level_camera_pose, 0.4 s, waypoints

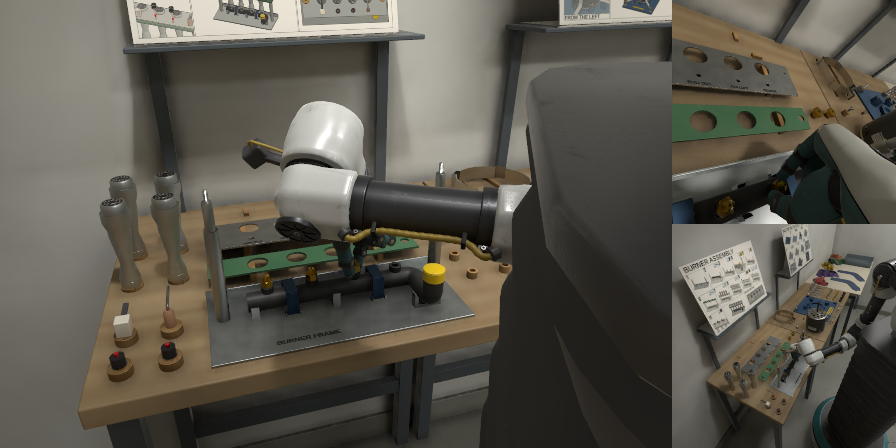R 19 338 569, -1 100 0, 47 1 88, 3, tips 16 34 124, 16 58 125, 7 45 63, -10 42 56, -22 42 51. Base. Camera 393, -1 44 90, 100 2 0
R505585392499600500547501588003t500500500i500500500m500500500r500500500l500500500 B500500500

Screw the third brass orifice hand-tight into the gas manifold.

R504584392500600500570500572006t501498500i500502500r501499501l501499501
